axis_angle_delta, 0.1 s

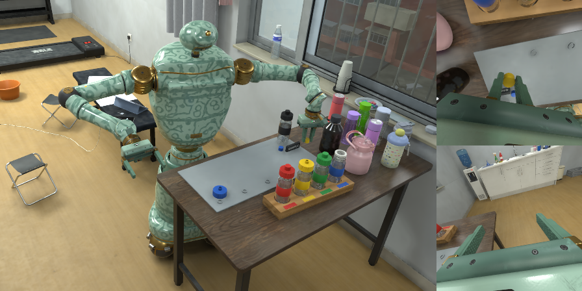R 558 -311 976, 92 25 -30, 26 -97 -1, 110. L 427 449 911, 0 0 -100, -15 -99 0, 24. Base. Camera 1729 -513 1840, -78 31 -54, 34 94 6

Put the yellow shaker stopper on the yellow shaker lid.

right position: 0.0 0.0 0.0; rotation: 0.60 0.00 0.80 0.1
left position: 4.4 -2.8 2.4; rotation: 0.65 -0.76 -0.01 0.2; gripper: 0.0
base: 0.0 0.0 0.0
